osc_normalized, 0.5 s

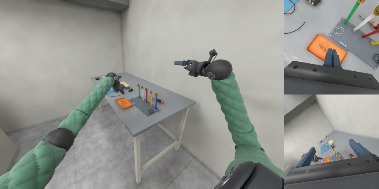R 535 -579 419, 98 -20 -7, -22 -91 -35, 110. L 962 -322 128, 25 -46 -85, -88 -48 0, 3. Camera 140 -54 520, 78 -46 -44, -51 -86 0

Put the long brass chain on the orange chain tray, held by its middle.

[0.000, 0.000, 0.000, 0.000, 0.000, 0.000, -1.00, -0.147, -0.020, -0.448, 0.000, 0.000, 0.000, 1.00]
